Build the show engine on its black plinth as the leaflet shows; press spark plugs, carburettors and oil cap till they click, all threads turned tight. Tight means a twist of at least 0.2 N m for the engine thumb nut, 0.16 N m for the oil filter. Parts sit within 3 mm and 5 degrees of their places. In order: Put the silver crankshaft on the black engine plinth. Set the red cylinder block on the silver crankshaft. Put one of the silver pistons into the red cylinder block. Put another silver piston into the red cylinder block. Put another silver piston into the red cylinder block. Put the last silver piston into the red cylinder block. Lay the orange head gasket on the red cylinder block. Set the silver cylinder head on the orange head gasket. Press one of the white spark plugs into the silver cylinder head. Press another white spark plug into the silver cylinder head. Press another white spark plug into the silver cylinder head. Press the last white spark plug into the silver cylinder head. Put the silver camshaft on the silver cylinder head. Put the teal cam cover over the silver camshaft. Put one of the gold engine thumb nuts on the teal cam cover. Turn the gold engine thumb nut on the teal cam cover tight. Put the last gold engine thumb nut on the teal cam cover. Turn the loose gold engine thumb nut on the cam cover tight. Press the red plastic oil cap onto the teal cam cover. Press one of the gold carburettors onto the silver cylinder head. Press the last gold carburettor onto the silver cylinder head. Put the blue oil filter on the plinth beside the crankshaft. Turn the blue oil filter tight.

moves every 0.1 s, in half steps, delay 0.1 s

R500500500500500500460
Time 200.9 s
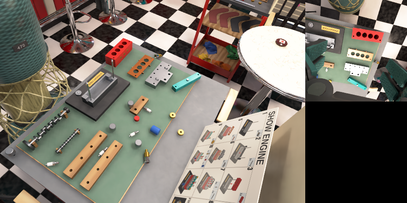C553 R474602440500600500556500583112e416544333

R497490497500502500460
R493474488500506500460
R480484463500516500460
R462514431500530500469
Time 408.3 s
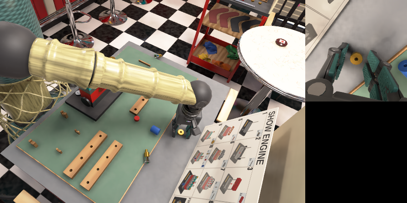C553 R546676349500600499400500507022e434576335

R498500501500500500478
hold
hold
hold
hold
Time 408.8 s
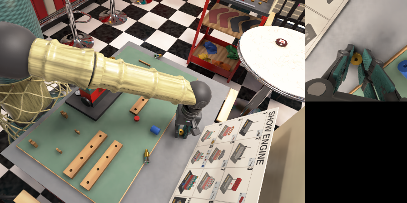C553 R546676349500600499400500507021e434575335

R501482502
R494462502500498500500
R469440509500492500500
R442432516500486500500
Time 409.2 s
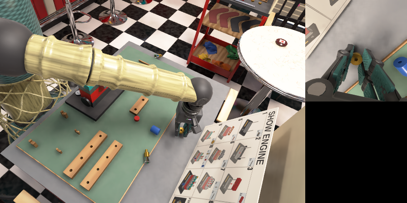C553 R544669350500600499400500504021e431570333

R418436522501480502500
R404446525501478502500
R401452527501476502500
R399452527501476502500
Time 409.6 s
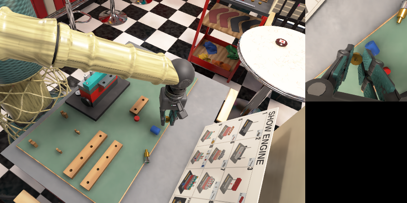C553 R525657355501600499401501488021e417551326

R399452527502476504500
R398452526502476504500
R399452527501474502500
R399452527501476502500
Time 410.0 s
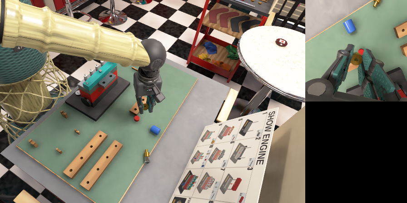C553 R503647360501600499404501470021e401538319

R401454527501476502500
R401454527502476504500
R401452527502476504500
R401452527501476502500
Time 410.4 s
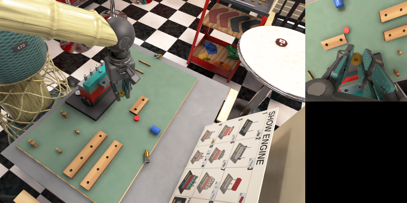C553 R481637366501600499411500454021e384529314

R399452527501474502500
R401458527499476503500
R412476522499480503500
R430498519501482502500
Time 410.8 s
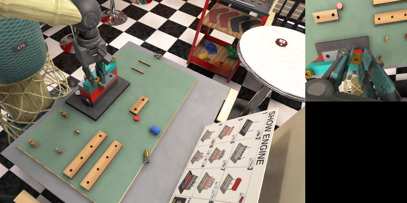C553 R461628371501600499420500439021e368522310

R462516512
R486524504
R498518501
hold
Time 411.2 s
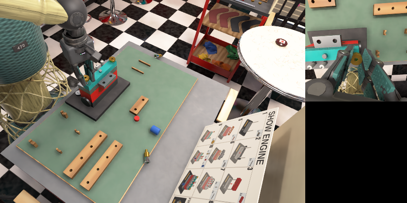C553 R456632373500600499423500436021e367523308

hold
hold
R503506501
R503510503
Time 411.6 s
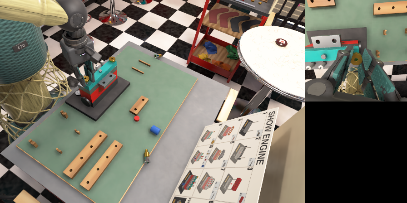C553 R456632373500600499423500436021e367523308

R501512502
R499510503500506500500
R499506503500548500500
R501504502500592500500
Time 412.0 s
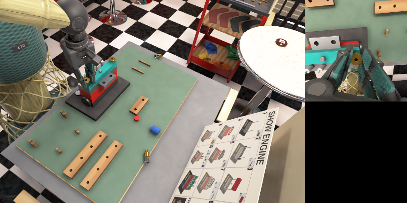C553 R456635373500600500414500448021e368521311

R501502502500612500500
R501502502499616498500e495434591
R501502502499618498500
R501504502498610501500
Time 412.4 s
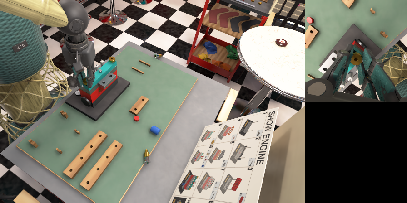C553 R456635373500600500405500531021e367508328

R501504502498570501500
hold
hold
hold
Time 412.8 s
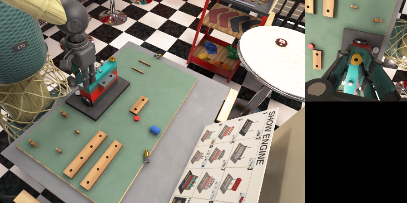C553 R456635373500600499419500558021e367504337

R501504502500500500510
R501504502500500500509
hold
R500500500
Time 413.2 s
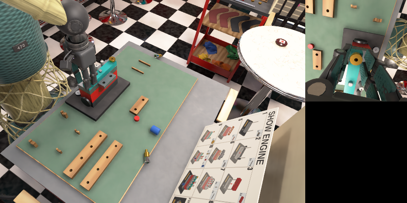C553 R456636373500600499419500559030e367504337

R500496500500474500500
R500492500500428500500
R501494497500396500500
R501498497500388500500
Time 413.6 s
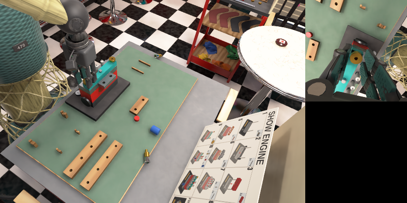C553 R456634373500600499401500517030e367510325

R500500500500388500500
R501500502500388500500
R500500500500388500500
R500500500501386502500
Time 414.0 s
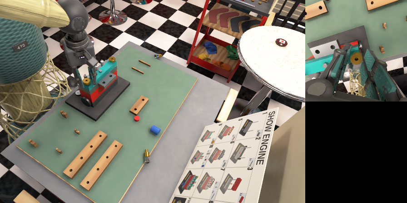C553 R456634373501600499422500438030e368523309

R499502503499388503500
R501502502500388500500
R501500502500388500500
R499500498500388500500
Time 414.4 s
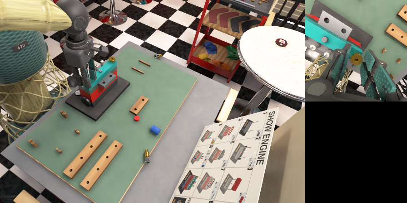C553 R456634373500600499495499400030e370536298

R500500500501390502500
R501502502499390503500
R501502502500392500500
R500500500500392500500
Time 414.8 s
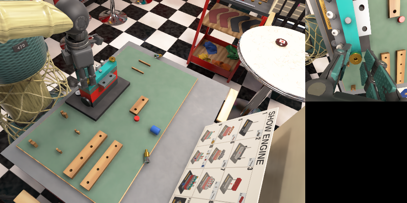C553 R456634373500600499570499428030e373547291

R497500499500392500500
R500500500500392500500
R501500502499394503500
R501500502499394503500
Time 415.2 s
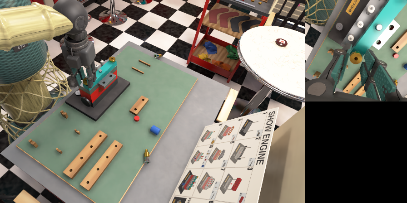C553 R456634373500600499600500501030e375556286

R501502502500392500500
R500502500500392500500e510546483
R500500500498392501500
R501500502501394502500
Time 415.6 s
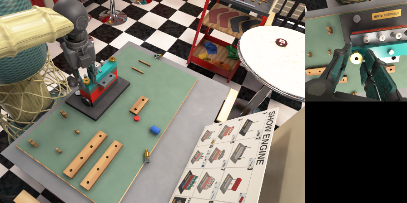C553 R456634373501600499569500573030e377565282

R501500502501394502500
R500504500500394500500
R500506500500396500470
R498504501498430501500e508528492
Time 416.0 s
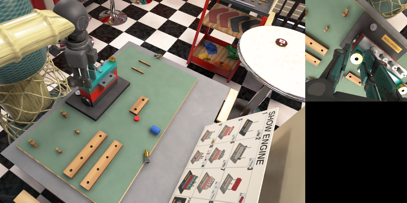C553 R456635373500600500497500600024e378572280

R500502500498470501500
hold
hold
hold
R502500499500546500500
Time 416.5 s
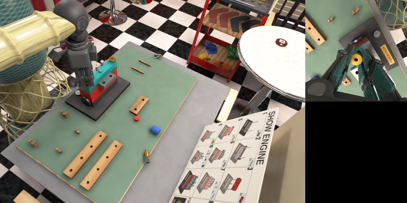C553 R456635373500600499483501599021e379574280

R502500499500590500500
R502500499499608498500
R502500499499610498500
R502500499499610498500e491466510
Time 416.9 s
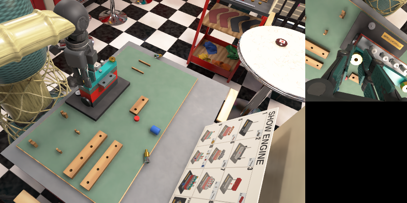C553 R456635373500600499543500590021e377567282

R502500499499610498500
R502500499499610498500
R502500499499610498500
R502500499499610498500
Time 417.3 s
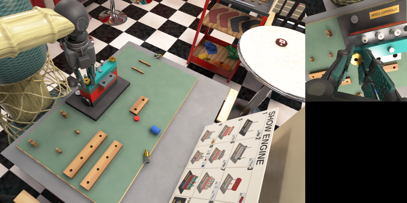C553 R456635373500600500595500531021e376559285

R502500499499610498500e490460517
R502500499499610498500
R502500499499610498500
R502500499499610498500
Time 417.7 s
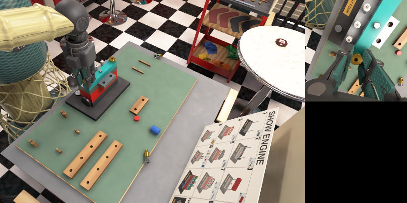C553 R456635373500600500589500453021e374550289

R502500499499610498500
R502500499499610498500
R502500499497610499500e492450532
R502500499497612499500
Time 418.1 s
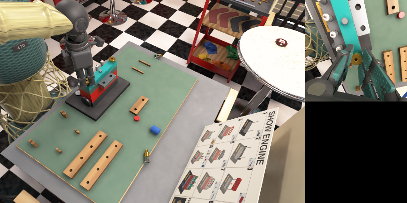C553 R456635373500600500528500404021e371540295

R502500499499614498500
R502500499499616498500
R502500499498616501500
R503500501498618501500
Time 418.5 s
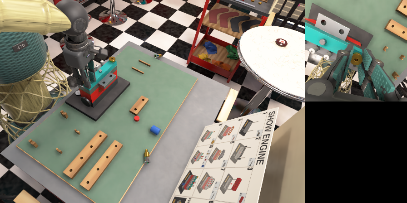C553 R456635373500600500446500416021e369528304

R501500502497620499500
R501500502497620499500
R501500502498618501500
R501498502500618500500
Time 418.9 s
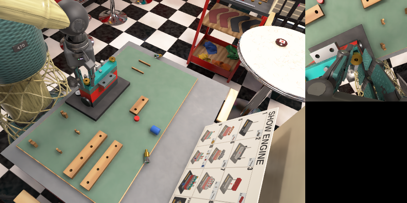C553 R456635373500600500401500488021e368515319

R501498502499620498500
R501498502498618501500
R503498501498596501500
R503498501497548499500
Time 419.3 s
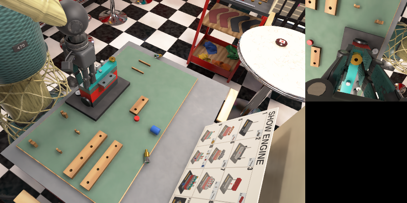C553 R456635373500600500427500568021e367503338

hold
R503498501500500500500
hold
hold
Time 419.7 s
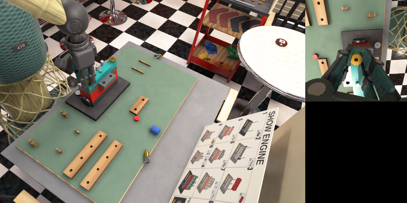C553 R456635373500600499436500577021e367502341

R501498502500500500510
R501498502500500500509
hold
hold
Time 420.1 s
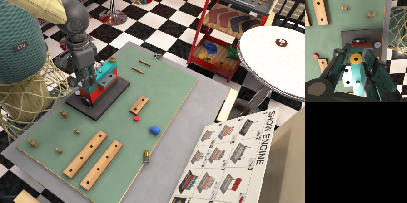C553 R456635373500600499436500577030e367502341

R499500498500476500500
R500498500500432500500
R500496500500400500500
R501498497500390500500
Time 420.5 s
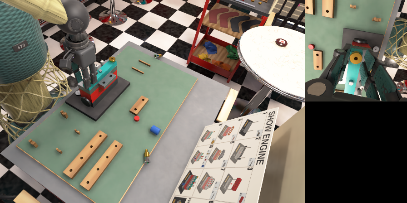C553 R456635373500600499410500543030e367508330

R500500500500388500500
R501500502500388500500
R500502500500388500500
R499502498501388502500
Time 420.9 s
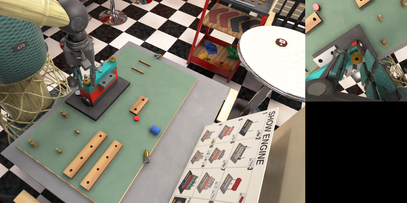C553 R456635373501600499408500461030e368521312

R500500500501388502500
R501500502500388500500
R501502502500388500500
R500500500500388500500
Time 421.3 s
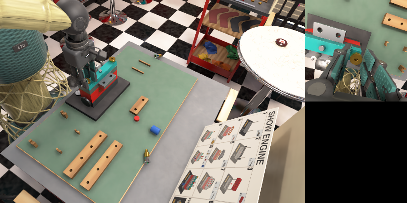C553 R456635373500600499468500405030e370534299

R500500500500390500500
R498500501498392501500
R498502501498392501500
R501502502501392502500
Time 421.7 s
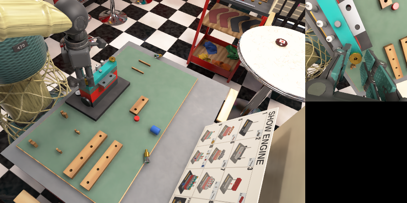C553 R456634373501600499548499412030e372544292

R502500499501392502500
R500500500500394500500
R499500503500394500500
R501500502498394501500e513546479
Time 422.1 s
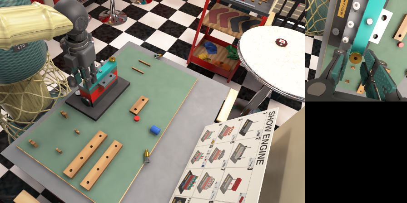C553 R456634373501600500596499473030e374554287

R502502499498392501500
R500502500501392502500
R498500501501392502500
R500500500498394501500
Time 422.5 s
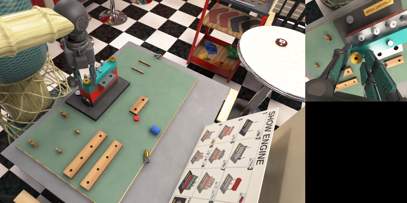C553 R456634373500600500586500552030e376563283

R501502502498394501500
R501502502501392502500e513542490
R500504500501394502470
R500506500500426500500
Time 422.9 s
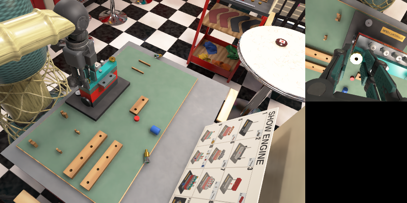C553 R456635373500600500523500597027e378572280

R500502500500468500500
hold
hold
hold
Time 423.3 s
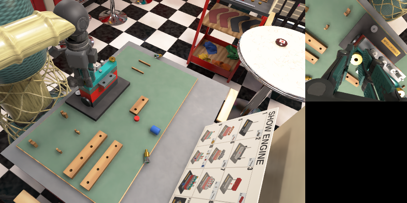C553 R456635373500600500508500600021e379573280

R502502499497544499500
R502502499497588499500
R502502499499604498500e492470508
R502502499499606498500
